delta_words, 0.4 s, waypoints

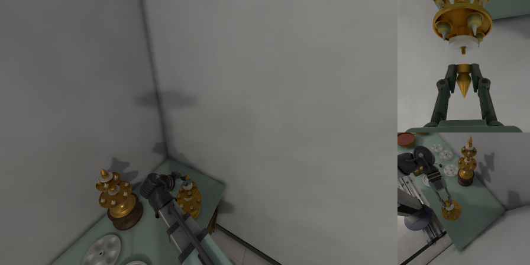R -65 593 439, 49 64 59, -77 0 64, 26. Base. Camera 909, 0 56 83, 100 0 0

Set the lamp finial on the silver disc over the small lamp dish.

R left 1 down 11 near 1 close 26 B500500500
